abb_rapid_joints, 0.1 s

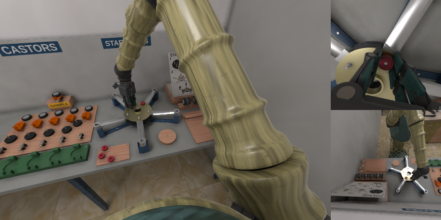R joints 133 -2 11 90 -9 -43 158, 819 -99 91, 0 0 -100, 62 -79 0, 26. Torso joints 577. Base. Head -24 42. Camera 127 -35 625, 68 -30 -66, -40 -91 0
MoveAbsJ [133.2,-2.4,11.1,90.2,-9.2,-43.4,157.8], vmax, fine, tool0;
g_MoveTo 25.9;
Set_torso [576.9];
Set_base [0.0,0.0,0.0];
Set_head [-23.9,41.5];

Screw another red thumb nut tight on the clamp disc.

MoveAbsJ [133.4,-2.8,10.6,90.5,-8.6,-42.8,159.4], vmax, fine, tool0;
g_MoveTo 39.1;
Set_base [-0.1,0.0,0.0];
Set_head [-23.8,41.5];
